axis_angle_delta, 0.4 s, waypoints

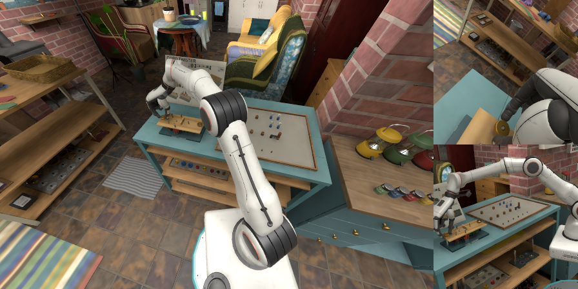R 698 396 92, -1 -1 -100, 32 95 -1, 13, tips 20 44 177, 22 93 177, 10 63 99, -14 59 88, -31 57 80. Base. Head -6 51. Camera 18 150 645, 62 -6 -78, -10 -100 0

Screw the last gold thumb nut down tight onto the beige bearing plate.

position: 0.0 0.0 0.0; rotation: -0.72 -0.55 -0.42 0.1; gripper: 0.8; thumb: -1.9 0.6 0.0; index: 1.9 -0.4 0.0; middle: 0.0 0.0 -0.1; ring: 0.0 0.0 0.0; little: 0.0 0.0 0.0
head: -0.1 0.0
